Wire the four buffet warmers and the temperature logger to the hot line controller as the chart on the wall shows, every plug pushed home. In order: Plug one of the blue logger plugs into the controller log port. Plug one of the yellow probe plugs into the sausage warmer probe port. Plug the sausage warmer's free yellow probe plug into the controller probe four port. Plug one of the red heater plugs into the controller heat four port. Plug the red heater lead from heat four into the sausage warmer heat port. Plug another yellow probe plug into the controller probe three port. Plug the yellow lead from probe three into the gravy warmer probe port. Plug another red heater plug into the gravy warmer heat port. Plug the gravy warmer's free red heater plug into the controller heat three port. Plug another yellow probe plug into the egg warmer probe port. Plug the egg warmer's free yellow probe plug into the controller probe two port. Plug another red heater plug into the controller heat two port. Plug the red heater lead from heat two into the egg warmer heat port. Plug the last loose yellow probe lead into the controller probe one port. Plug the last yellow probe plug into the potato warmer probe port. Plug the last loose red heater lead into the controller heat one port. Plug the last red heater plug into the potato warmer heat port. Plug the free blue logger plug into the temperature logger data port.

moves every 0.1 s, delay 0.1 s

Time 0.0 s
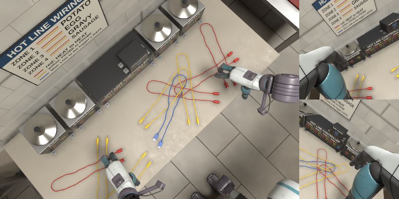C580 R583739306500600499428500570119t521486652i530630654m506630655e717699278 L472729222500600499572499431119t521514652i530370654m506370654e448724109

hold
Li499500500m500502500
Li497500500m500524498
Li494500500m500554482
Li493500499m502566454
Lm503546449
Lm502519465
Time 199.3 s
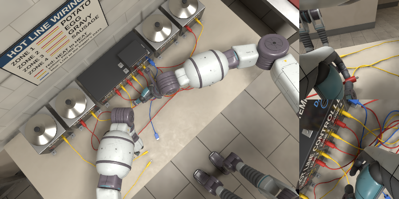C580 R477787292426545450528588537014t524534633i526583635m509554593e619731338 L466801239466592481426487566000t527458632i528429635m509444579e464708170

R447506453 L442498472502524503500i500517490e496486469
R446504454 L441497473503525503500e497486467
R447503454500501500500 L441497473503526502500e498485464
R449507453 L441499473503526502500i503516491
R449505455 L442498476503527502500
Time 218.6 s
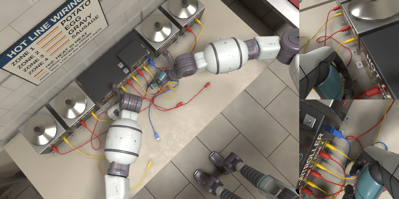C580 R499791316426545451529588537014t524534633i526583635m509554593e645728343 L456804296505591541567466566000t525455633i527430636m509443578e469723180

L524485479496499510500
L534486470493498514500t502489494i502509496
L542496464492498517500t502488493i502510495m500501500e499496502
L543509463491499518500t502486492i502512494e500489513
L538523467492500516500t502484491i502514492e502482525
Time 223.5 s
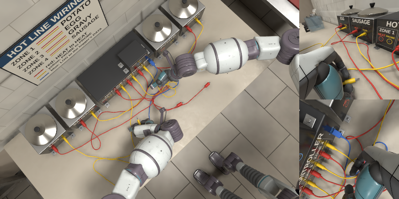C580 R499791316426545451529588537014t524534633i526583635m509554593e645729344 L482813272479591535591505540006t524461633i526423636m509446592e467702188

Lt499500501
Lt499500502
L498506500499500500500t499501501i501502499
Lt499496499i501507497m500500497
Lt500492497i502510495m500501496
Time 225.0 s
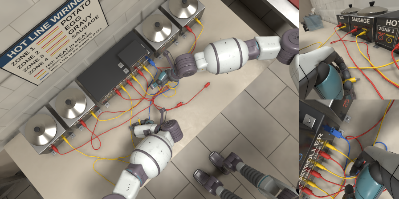C580 R499791316426545451529588537014t524534633i526583635m509554593e645729344 L482814272480591535592505540000t526456632i529431635m509446580e467702187

L498489501
L493479505501497497500t501486493i501514491m500499499e498485495
L486471510502494494500t501490495i501511494e496479490
L475469518504490488500t500493496i498508495m500499498e495480485
L467473526506487484500t501494497i496506496m500500499
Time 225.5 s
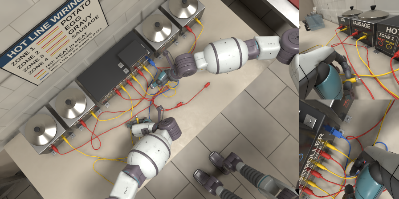C580 R499791316426545451529588537014t524534633i526583635m509554593e645728344 L479806274482592536590501543000t525456633i532431635m509444578e466697185

L459483531508484481500t502492496i499508495
L458494532509484482500t502490495i502509494m500500501
L462505529508488485500t502488494i502511493
L470509525506492490500t503486493i503513492
L480508518t503485492i503514491
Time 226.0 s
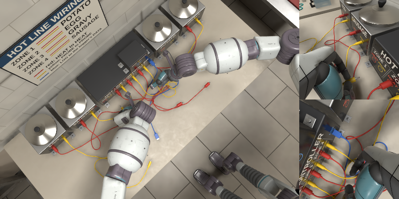C580 R499791316426545451529588537014t524534633i526583635m509554593e645729344 L462800289498590544573471562000t524456632i527431635m509444578e465697181

L489506511502498499500t503484492i503515491e503503509
L495503505t503482491i501517490
L498501502t503486494i503514493
Lt502488495i502512494
Lt501492496i499508495m500500499
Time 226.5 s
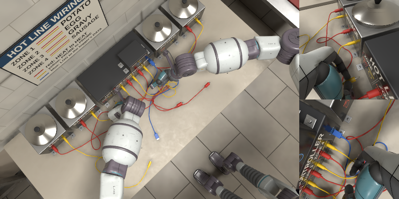C580 R499791316426545451529588537014t524534633i526583635m509554593e645728343 L456802295500588547569466564000t525456633i530431636m509444578e466699184

Lt502491495i496508495
Li501508496m500501500
Lm500500501
L500500501499501500500
L497501503498503498500
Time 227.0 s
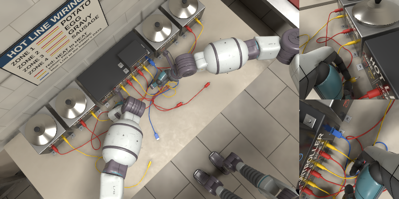C580 R499791316426545451529588537014t524534633i526583635m509554593e645728343 L456802294500588547569466564000t525456633i528431636m509444578e466699184

L494502506496504497500
L491503509495505496500
L490503511495505496500
L490501511497503497500
L491500510
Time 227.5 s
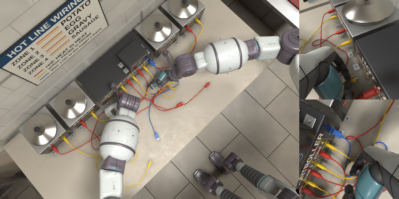C580 R499791316426545451529588537014t524534633i526583635m509554593e645728343 L453803298509591540572466561000t525456633i528431636m509444578e467700189

L492500508500499500500
L494500506500498500500
L496500505501497500500t503490495i501509495
L497499504501497501500t504488494i502511494
L497500504500496501500t504486493i503512493
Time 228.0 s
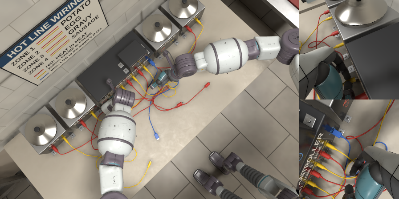C580 R499791316426545451529588537014t524534633i526583635m509554593e645728343 L450803301509591540570466563000t525456633i527431636m509444578e468701191

L497500503500496500500t504484492i503514492
L497499504500496500500t504483491i502517490
L496497506500497500500t504482490i500519487
L496498506500498500500
L496499505500498500500i503517489
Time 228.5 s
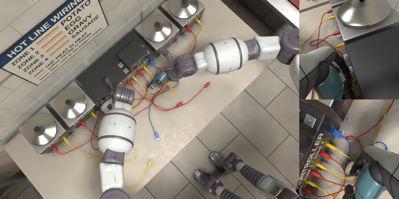C580 R499791316426545451529588538014t524534633i526583635m509554593e645728343 L449803302506591541566466567000t524455633i528431636m509444578e469701194

L495499504501498501500
L495499505
L494499505500498500500
L494499505
Lt504483491i504518488
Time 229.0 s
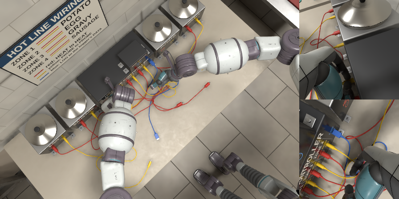C580 R499791315426545451529588538014t524534633i526583635m509554593e645728343 L448803303504591541564466569000t523455633i527431636m509444578e469702195

hold
hold
L497499503
Lt503486493i503515491
L498499502t501495498i501506497
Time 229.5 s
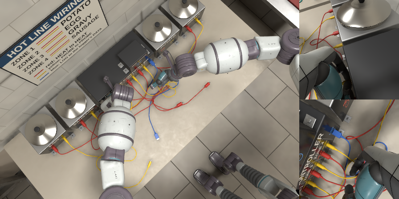C580 R499791316426545451529588537014t524534633i526583635m509554593e645728343 L448803304504591541564466569000t523455633i527431636m509444578e470702196

Lt500501500i499500500
L500499501i498499500
L502500500t501501500
L503500499t500502500i500499500
L503499498t500503500i500497499
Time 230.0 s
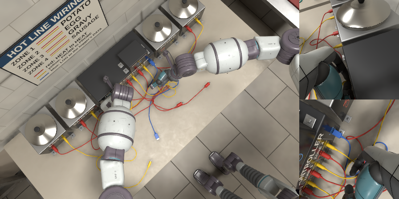C580 R499791316426545451529588537014t524534633i526583635m509554593e645728343 L448803304504591541564466569000t523456633i527429637m509444578e470702196

L503492494t500506500i499492499m500501503
L502485490t501509501i499488498m500500507
L501482489t501507500i499492499m500500507
L502486491t501503500i500497500m500500507
L501491495i500501500m500501506
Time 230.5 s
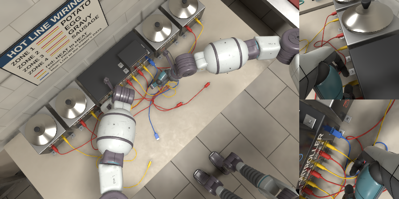C580 R499791316426545451529588537014t524534633i526583635m509554593e645728343 L449798301504591541564466569013t523465634i526418635m509444585e468699192

L500496498t501499500m500501506
hold
hold
R507496506 L499500491500503501500
R517491515 L498500478499506502500m500500501
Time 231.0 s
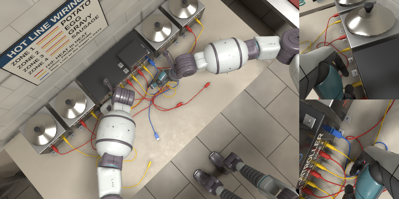C580 R499792316426545451529588537014t524534633i526583635m509554593e645728343 L449796299504591541564466569012t524464633i526419635m509445592e467697190

R531487529 L496501458499510504500e489489460
R542486538 L496501443499513505500
R550491544 L495501432499516505500
R549497543 L495502428498517505500
R538503534 L494502427498518506500
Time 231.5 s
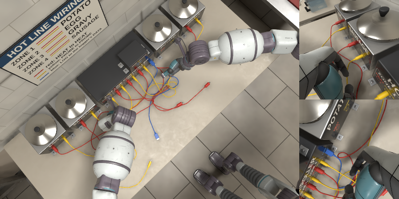C580 R518786333425545451529588537014t524534633i526583635m509554593e667722345 L447797273505592538580473554011t524464633i526419635m509445593e461692160

R525505524 L494503428499518506500e502492421
R511504512 L494504427500517506500e508494419
L494503427500517506500e514497416
R500499499 L495503426500518506500e521500414
Re500497501 L495503426501518506500
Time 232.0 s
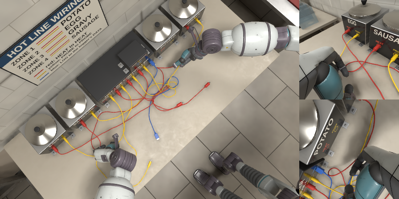C580 R527788342426545451528588537014t524534633i526583635m509554593e673721344 L444798240506593535594483530011t524464633i526419635m509445593e464690127

R500499500 L495502427502518506500
L495502427502518506500
L494504426502518505500
L494504426503517505500
L494503427504517505500
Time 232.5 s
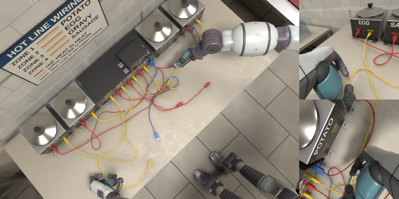C580 R527788341426545451529588537014t524534633i526583635m509554593e673720344 L442799203508593535600493498011t524464633i526419635m509445593e484693083

L494503429504517505500
L494502436504516504500
L495502444504514503500
L495502453503512503500
L495502463502509502500
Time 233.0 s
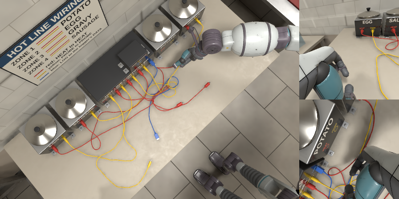C580 R527788341426545451529588537014t524534633i526583635m509554593e673720344 L440800170511592538595502469011t524464633i526419635m509445593e511696055

L496501474502506501500e507485495
L498500487e504492497
hold
L500501500
L500500500500500500500
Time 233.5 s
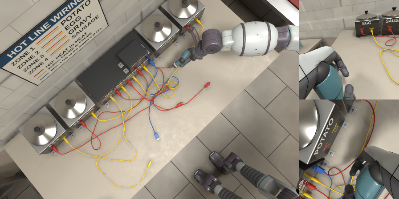C580 R527788341426545451529588537014t524534633i526583635m509554593e673720344 L438801158512591539592505460011t524464633i526419635m509445593e516690052

L500500500
L500500500
hold
B500497500
B499493500
B499488500
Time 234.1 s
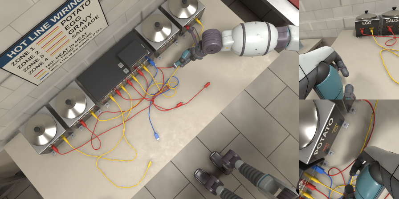C580 R527788341426545451529588537014t524534633i526583635m509554593e673720345 L438801158512591539592505460011t524464633i526419635m509445593e516690052

B499484500
B499480500
B498476500
B498473499
B498470499
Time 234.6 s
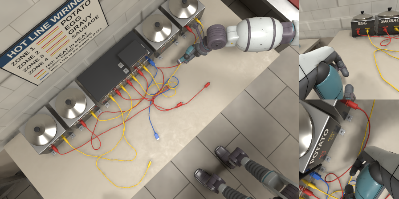C580 R534788347426545451529588537014t524534633i526583635m509554593e680720350 L444801164512591539592505460011t524464633i526419635m509445593e522690058

B497467500
B497464500
B497462500
B497460499
B497459500
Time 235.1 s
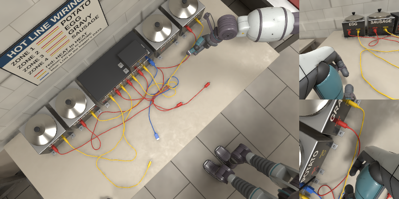C580 R547788359426545451529588537014t524534633i526583635m509554593e693720362 L457801176512591539592505460011t524464633i526419635m509445593e534690070

B497459500
B497460500
B497460499
B497461499
B497463500
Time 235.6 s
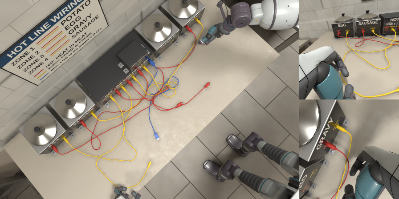C580 R562788373425545451529588537014t524534633i526583635m509554593e708720376 L472801190512591539592505460011t524464633i526419635m509445593e550690084

B497465500
B498467500
B498469499
B498473500
B498477500
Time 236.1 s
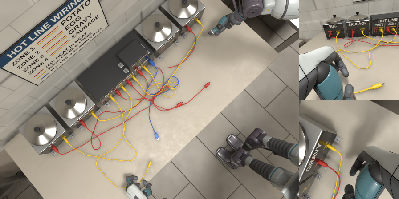C580 R576788385425545451529588537014t524534633i526583635m509554593e721720388 L486801203512591539592505460011t524464633i526419635m509445593e562690096

B498481500
B499485499
B499489500
B500494500
hold
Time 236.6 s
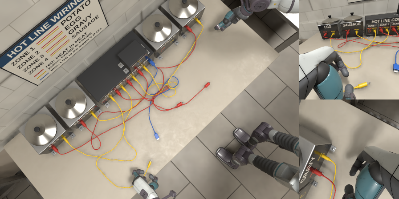C580 R583788392425545451529588537014t524534633i526583635m509554593e728720394 L493800209512591539591505460011t524464633i526419635m509445593e569690103

hold
hold
hold
hold
hold
